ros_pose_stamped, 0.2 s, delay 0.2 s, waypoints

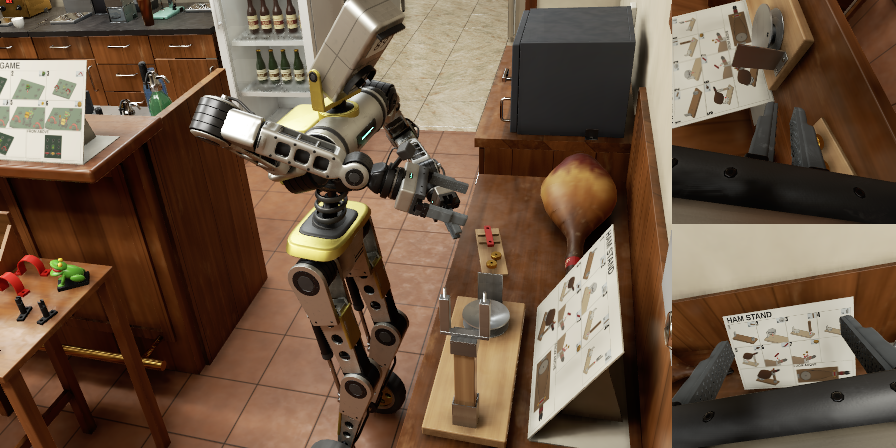R 445 -327 459, 91 24 -34, 25 -97 0, 108. L 317 62 125, 59 -65 -47, -31 36 -88, 15. Base. Camera 760 -1402 1122, -41 75 -53, 90 42 -11
right_pose: {position: {x: 0.4451, y: -0.3273, z: 0.4588}, orientation: {x: -0.813, y: -0.103, z: -0.568, w: 0.074}}
right_gripper: {position: 0.1077}
left_pose: {position: {x: 0.3173, y: 0.0619, z: 0.1251}, orientation: {x: -0.304, y: 0.803, z: -0.477, w: 0.188}}
left_gripper: {position: 0.0147}
base: {forward: 0.0000, left: 0.0000, turn_left: 0.000}

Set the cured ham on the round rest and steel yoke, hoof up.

right_pose: {position: {x: 0.4456, y: -0.3265, z: 0.4588}, orientation: {x: -0.814, y: -0.109, z: -0.566, w: 0.073}}
left_pose: {position: {x: 0.3173, y: 0.0622, z: 0.1250}, orientation: {x: -0.304, y: 0.803, z: -0.478, w: 0.188}}
base: {forward: 0.0006, left: 0.0000, turn_left: -0.030}
